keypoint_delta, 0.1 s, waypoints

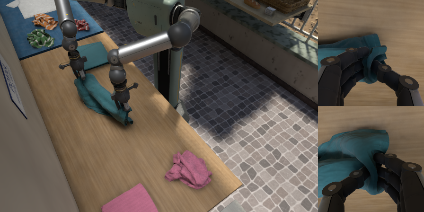R -462 904 972, 1 100 0, -56 0 83, 3, tips 0 -9 143, 23 12 147, 0 11 145, -23 12 147. L -187 901 732, 1 100 0, 55 -1 -83, 5, tips 0 7 143, 23 -12 147, 0 -16 146, -23 -15 148. Base. Camera 1898, -1 77 64, 100 1 0

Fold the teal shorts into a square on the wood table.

R496457499497500504502500496t500513494i500499500m500483492r500500500 L487458492496500504502500495t500489494i500500500m500518492r500504499 B500500500
